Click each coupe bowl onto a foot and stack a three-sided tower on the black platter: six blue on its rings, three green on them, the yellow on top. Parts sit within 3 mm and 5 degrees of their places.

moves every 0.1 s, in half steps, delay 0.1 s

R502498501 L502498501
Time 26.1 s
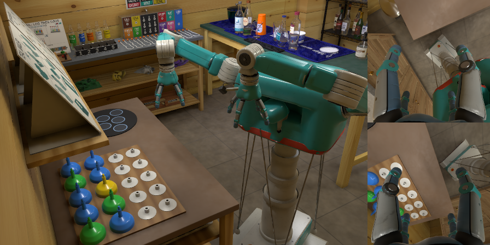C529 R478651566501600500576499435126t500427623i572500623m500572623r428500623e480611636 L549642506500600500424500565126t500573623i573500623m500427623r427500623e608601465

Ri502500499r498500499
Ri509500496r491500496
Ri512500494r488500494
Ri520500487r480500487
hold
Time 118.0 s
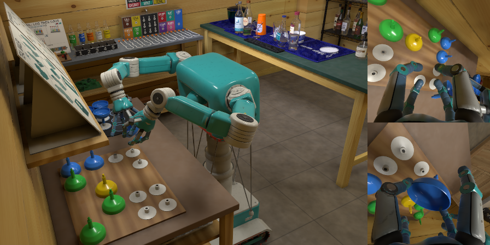C529 R436674549524591467554459427075t500452623i576500622m500541623r419500620e429640637 L443667517437577503423437492036t500525623i525500623m500475623r476500623e540642484

R529526479492476560500 L495512448449546497500
R520532487494480557500 L496512451452548498500
R512530495493484546500 L496510457459544498500
R508522500494490534500 L498506466468534497500
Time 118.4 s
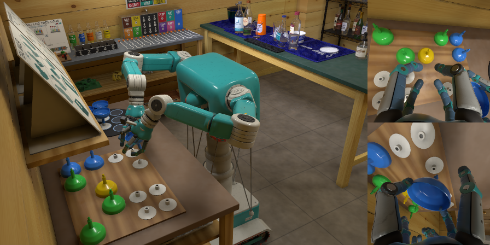C529 R441681544486593465580489440075t500452623i576500622m500541623r419500620e434634633 L441671506437577494428444542036t500525623i525500623m500475623r476500623e542643483

R503512503496494520500 L498504479480524498500
L502502488490512499500
L501500496496504501500
hold
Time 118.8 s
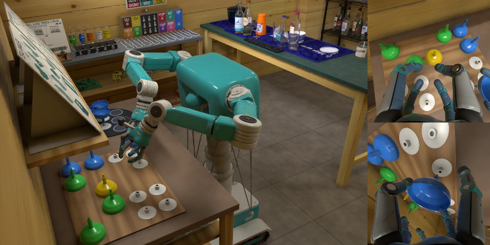C529 R441684544473588461584502445075t500452623i576500622m500541623r419500620e435632633 L441673500436577493438454563036t500525623i525500623m500475623r476500623e543644483

hold
R502504499 L502496501500500500500
R505514497
R507520498502500501500
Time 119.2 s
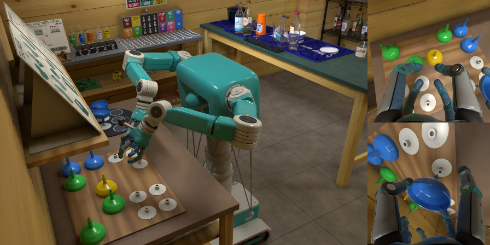C529 R441685544473588461584501445075t500452623i576500622m500541623r419500620e435633633 L440673500436577493438455564036t500525623i525500623m500475623r476500623e544644483

R507522498
R504522499
R504520501
R504512501
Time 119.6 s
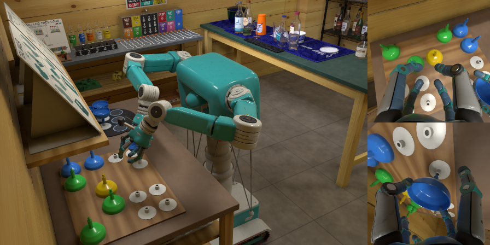C529 R442690543473588462583502445075t500452623i576500622m500541623r419500620e435636632 L440673500436577493438454564036t500525623i525500623m500475623r476500623e543644483

R502506501
hold
hold
hold
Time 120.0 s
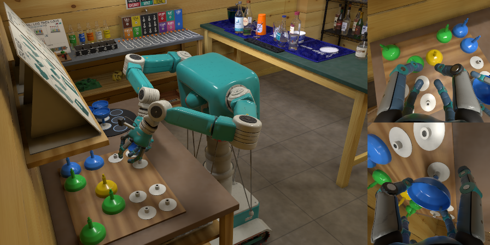C529 R442692543473588462584502445075t500452623i576500622m500541623r419500620e435637631 L440673500436577493438454564036t500525623i525500623m500475623r476500623e543644483

R502498501t500505499m500493499r498500499
R502502501500502500500t500499500m500499500r499500500e502496501
Rt500499500m500501500
Rt500498500m500502500
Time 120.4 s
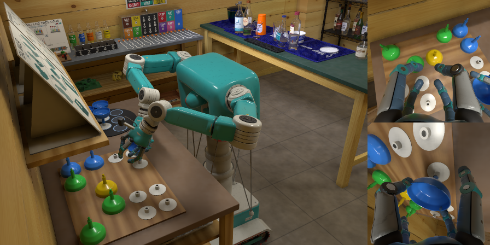C529 R442693543473588462583502445077t500451623i576500622m500542623r419500620e435637631 L440673500436577493438454564036t500525623i525500623m500475623r476500623e543644483

R497494503t500497500m500503500r501500500
R494488505498500499500t500493500i506500497m500511500r496500497
R494478507t500490500i512500493m500514500r490500493
R489470507t500495500i513500492m500511500r489500493
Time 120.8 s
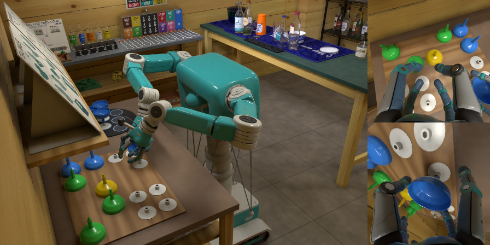C529 R441692543473588462583501444086t500447623i577500621m500546623r419500620e434636632 L440673500436577493438454564036t500525623i525500623m500475623r476500623e543644483

R476476518t500500499i511500493m500505500r490500492
R460494528t500502500i509500493r493500494
R455520531i507500495r495500496
R459536527i505500496
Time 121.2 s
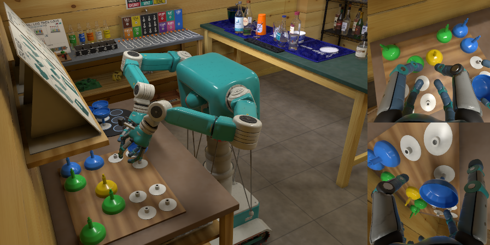C529 R436689547473588461583501444100t500443623i591500613m500556623r407500611e431635637 L440673500436577493438454564036t500525623i525500623m500475623r476500623e543644483

R473542519
R486540511
R493542508e493520502
R494542507e495516503
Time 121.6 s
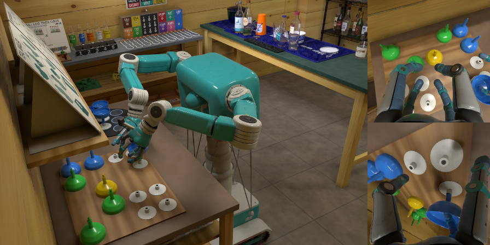C529 R429698552473588462583501444100t500443623i596500608m500556623r404500609e426640641 L440673500436577493438454564036t500525623i525500623m500475623r476500623e543644483

R496538507 L501498502
hold
Rm500495503
Rm500494503r500500499
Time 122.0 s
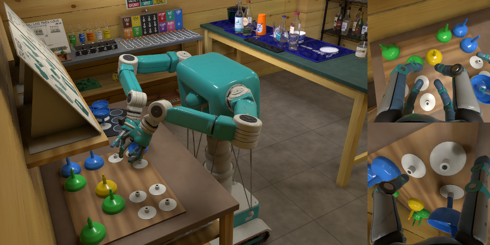C529 R428700552475587458583497444105t500443623i596500609m500561621r404500609e425641643 L441673500436577493438454564036t500525623i525500623m500475623r476500623e543644483

R504522501m500493504
R511492497m500492504r499500499
R519458491m500491504r498500498
R530438482m500493502r498500498
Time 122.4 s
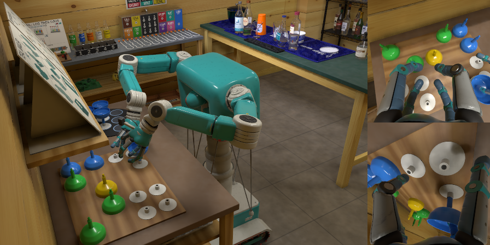C529 R429699552476588459583497444103t500443623i596500609m500559623r406500611e425641643 L440673500436577493438455564036t500525623i525500623m500475623r476500623e543644483

R540438477m500500499r497500497
R548464472m500503499
R549488469m500504499
R533510479
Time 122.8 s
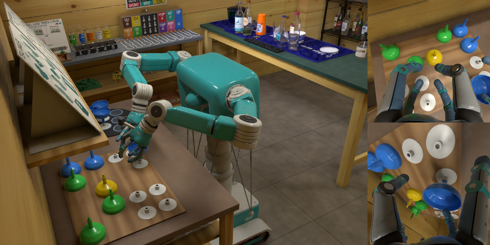C529 R438689546473588461583501444099t500443623i596500609m500555624r407500611e433635634 L440672500436577493438454564036t500525623i525500623m500475623r476500623e543644483

R517522491t500505500m500498499r497500497
R507520498500502500500t500513500m500490499
R502510501500504500500m500489500
Rt500508500m500488500
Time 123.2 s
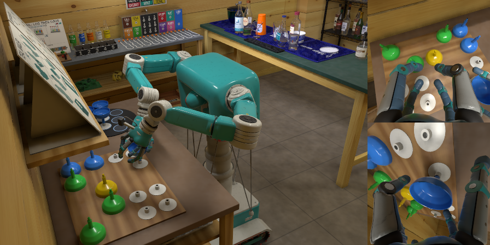C529 R441693544473588462583501444091t500448623i596500609m500553623r407500611e434637632 L440673500436577493438454564036t500525623i525500623m500475623r476500623e543644483

Rt500504500m500488500
Rt500495500m500497500r497500498
Rt500499500i498500502m500493499r499500499
R502490501t500505499i495500504m500488498r503500502
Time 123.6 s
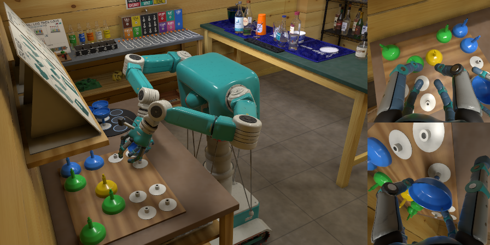C529 R441693544472588462582501443080t500452623i596500609m500545623r406500611e434637632 L440673500436577493438454564036t500525623i525500623m500475623r476500623e543644483

R499480502t500508500i493500505m500490499r505500504e504482501
R497466510500502500500t500513499i495500504m500487499r505500504e498474512
R493456525500506500500i495500504r505500504
R483460551500512500500i494500504m500485498r506500504
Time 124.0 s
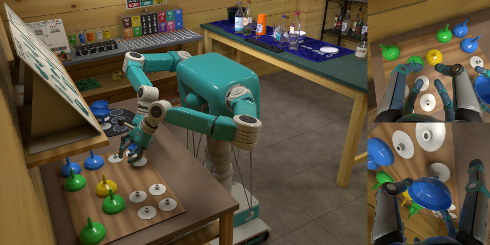C529 R441688545472588462581501442077t500454623i590500614m500544623r410500614e434633634 L440673500436577493438454564036t500525623i525500623m500475623r476500623e543644483

R473468576500518500500r506500504 L498498506
R464478600500524500500i494500504r505500503 L486502519e482496503
R456488619500528500500i494500503r505500503 L473504534
R454494626500530500500e462474599 L460506551
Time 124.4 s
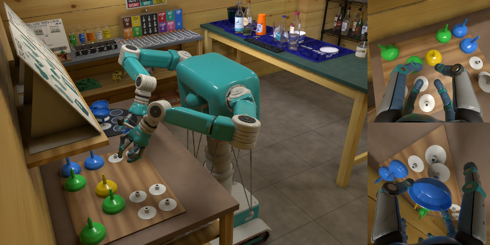C529 R435683560468588466573501432076t500454623i584500618m500543623r416500618e427628646 L439673502436577493438454564036t500525623i525500623m500475623r476500623e542643483

R456496627500530500500r504500502 L450512564
R456494627502530501500i496500502 L443514573
R455496624502530501500 L442514575
R455496624502530501500r502500501 L442514575
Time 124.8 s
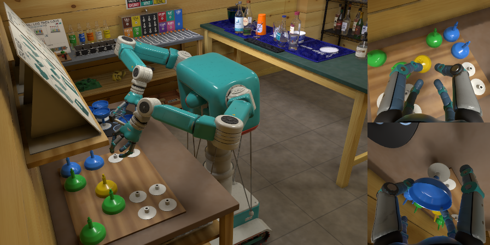C529 R425682589461588473556500417076t500454623i578500620m500543623r421500620e420624669 L428676515436577493438455564036t500525623i525500623m500475623r476500623e527645487

R454496626501530498500e499494615 L440516576
R454494626501532498500e509494615 L440514576
R457494625502530501500e518498616 L442514575
R458496621502528501500 L443516571
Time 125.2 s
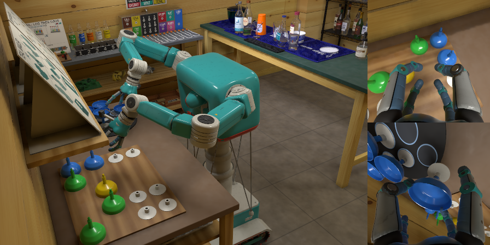C529 R415682617456588483535500406076t500454623i576500622m500543623r422500621e420623694 L415680532436577493438455564036t500525623i525500623m500475623r476500623e509648495

R458498613500528500500 L445520565
R466502592500524500500 L454520551
R476504566502516501500 L465520533
R489504536502508501500 L481516515
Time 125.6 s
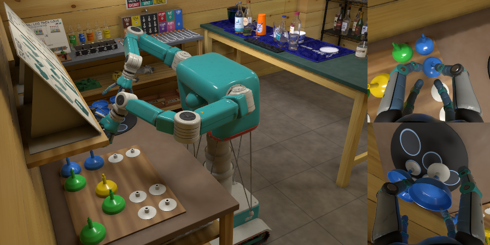C529 R407682642454588492516499401076t500454623i576500622m500543623r422500621e426625717 L403685546436577493438455564036t500525623i525500623m500475623r476500623e496651507

R495502515500504500500 L492508506
L498502501
hold
hold
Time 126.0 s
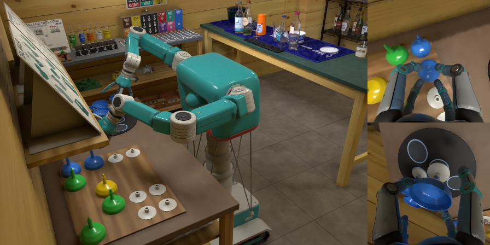C529 R405683647454588494511500401076t500454623i576500622m500543623r422500621e428626721 L400687548436577493438455564036t500525623i525500623m500475623r476500623e493652509

hold
R498506499 L498506499
R494516498 L494516500
R490524497501500498500 L487526500
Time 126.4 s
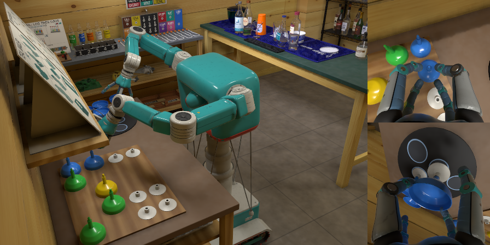C529 R405684646453588494512500401076t500454623i576500622m500543623r422500621e428626721 L400688548436577493438454564036t500525623i525500623m500475623r476500623e493653509

R488528497 L485534500
R490530499501500498500 L485538500
R492526498 L488536498
R496518499 L490530499
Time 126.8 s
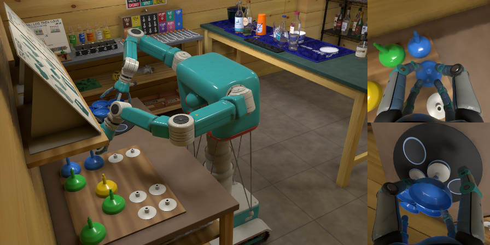C529 R402692646455589495511500401076t500454623i576500622m500543623r422500621e425630719 L396697547436577493438455564036t500525623i525500623m500475623r476500623e491658512

R500508500 L490524499t500495500i496500500m500505500r503500501
R502502501 L494516500i495500500r504500501
R502500501 L499508502t500495500i495500500m500506500r505500500
Lt500495500i495500500m500506500r506500500
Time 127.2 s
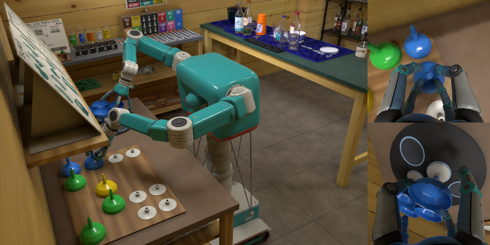C529 R401694646455589495512500401076t500454623i576500622m500543623r422500621e425631718 L394702547436577493438455564029t500521623i522500623m500478623r477500624e490660513

Rt500507499m500488498r501500500 Lt500495500i495500500m500506500r506500500
Rt500502500m500496500 L500498500t500495500i495500500m500506500r505500500
Rt500499500m500501500r499500500 Lt500495500i495500500m500506500r506500500
Rt500498500m500502500r499500500 Li494500500m500506500r506500500
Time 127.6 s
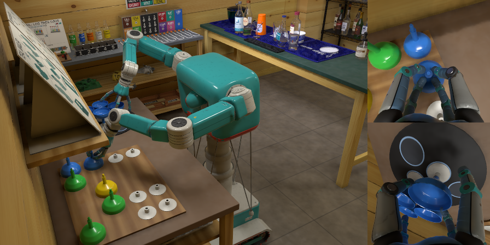C529 R401694646455589495512500401077t500454623i576500622m500543623r423500621e425631718 L394702547436577493438454564017t500516623i517500623m500485623r484500623e490661513

Rt500497501m500503500 Lt500500499i499500500m500506500r506500500
Rt500496501m500504500 Lm500501499r506500499
Rt500491500i510500495m500511500r491500495 Lt500496498i495500498m500504498r503500498
Ri512500493r487500491 Lt500491497i489500495m500509495r507500495
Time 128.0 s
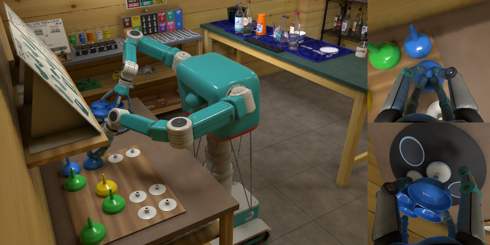C529 R401694646455589495511500401084t500450624i576500622m500547623r422500621e425631718 L394702547436577493438454564014t500516624i516500624m500488624r488500624e490660513

Rt500496499i511500493r487500491 Lt500490496i486500493m500512494r510500494
Rt500500499i510500493r490500492 Li487500494
Ri510500493r493500494 Lr508500496
hold
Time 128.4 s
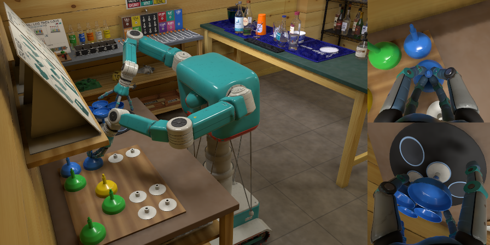C529 R401694646455589495511500401100t500443623i589500615m500556623r409500612e425631718 L394702547436577493438455564012t500514624i515500624m500488624r490500623e490660513

Rr497500498 Lt500491496i487500494m500512494r509500496
Rt500499500i502500498 Lt500490495i486500493r510500495
Li485500493m501513493
Lt500489495i484500492m501515492r512500494
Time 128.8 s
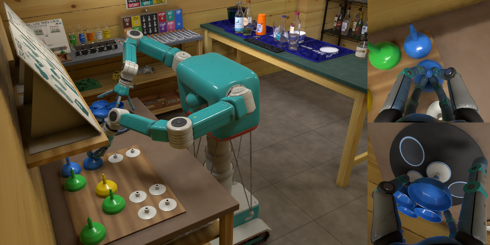C529 R401694646455589495511500401099t500444623i594500610m500556623r403500608e425631718 L394702547436577493438455564011t500514624i514500624m500489623r490500623e490660513

Lm501515492
L502496501m501515492
R502492501e502490499 L502488501t500489494m501514492r511500494
R504482501 L504476501m501513492
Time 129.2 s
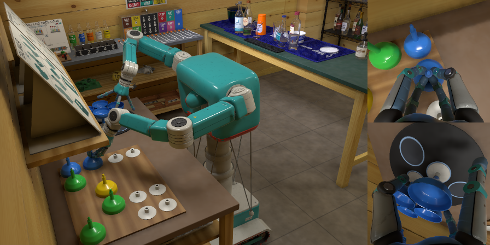C529 R401694646455589495511500401100t500443623i594500610m500557623r404500609e425631718 L394702547436577493438455564010t500514624i514500624m500490623r491500623e490660513

R510464503 L510456503507500498500i484501491m501512493
R519448499500504500500 L513444504514500494500
R527440487494512500500 L519442506529502488500i484501492m501512494r510501495
R529438471485520502500 L527450506543504481500i484501492m501512494r510501495
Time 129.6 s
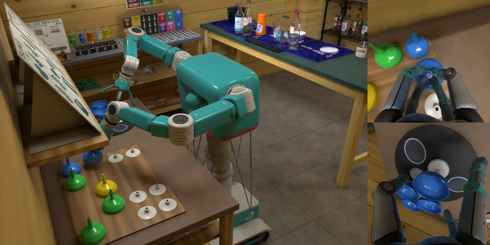C529 R404685645455589495509499400100t500443623i594500610m500557623r404500609e426627719 L396693548439579499436452560009t500513623i514500624m500491623r491500623e491656512

R526450454477534501500 L531458507555502477500i484501492m502512494r510501495
R521462437469546499500 L533466508562498475500i484501491m502512493r510501494
R514470425462550495500e484484441 L533470508566494474500i484501491m502512493r510501494
R511476422457548489500e487490446 L536472506568490476500i484501491m502512493r510501494
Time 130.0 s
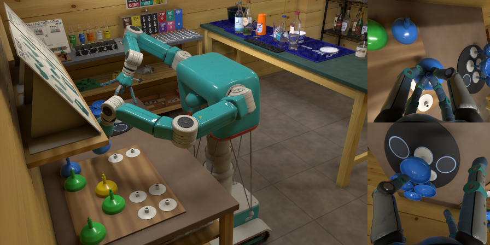C529 R409676633453588491481479404100t500443623i594500610m500557623r404500609e424623711 L403685550454582535427443537009t500513623i514500624m500491623r491500623e494656508

R511476422453544482500e488498457 L537470509567484478500i484501492m502512494r510501495
R511476420451540475500 L537470509565478480500i484501492m502512494r510502495
R511476422451530469500 L536472511562472481500i484502492m502512494r510502495
R510478424450518464500 L537472509560468480500i484502492m502512493r510502495
